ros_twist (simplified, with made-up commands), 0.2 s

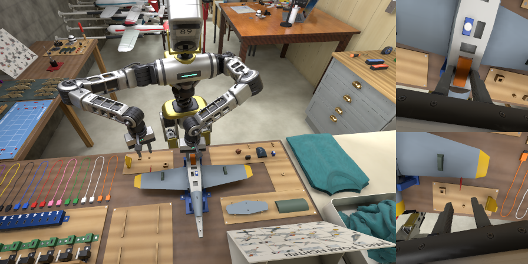R 360 -270 177, 0 0 -100, 18 -98 0, 36. L 404 -63 114, 0 0 -100, -17 -99 0, 34. Base. Camera 923 -185 851, -66 19 -72, 27 96 0

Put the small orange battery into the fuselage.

right_twist: {linear: {x: 0.000, y: 0.000, z: 0.000}, angular: {x: 0.00, y: 0.00, z: 0.00}}
right_gripper: {position: 0.036}
left_twist: {linear: {x: 0.000, y: 0.002, z: 0.005}, angular: {x: 0.00, y: 0.00, z: -0.02}}
left_gripper: {position: 0.034}
cmd_vel: {linear: {x: 0.000, y: 0.000}, angular: {z: 0.00}}
